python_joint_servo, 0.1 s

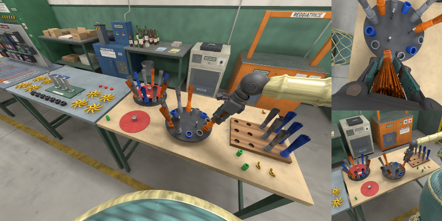R joints 119 50 66 123 106 62 -9, 631 -109 184, 11 29 -95, 97 -25 3, 26. Torso joints 622. Base. Camera 131 23 628, 72 21 -67, 28 -96 0
arm.servo_j([2.080, 0.874, 1.149, 2.141, 1.845, 1.074, -0.155])
arm.gripper.move(0.026)
torso.move(0.622)
base.move(0.000, 0.000, 0.000)

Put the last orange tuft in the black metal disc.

arm.servo_j([2.064, 0.863, 1.138, 2.141, 1.823, 1.054, -0.145])
arm.gripper.move(0.016)
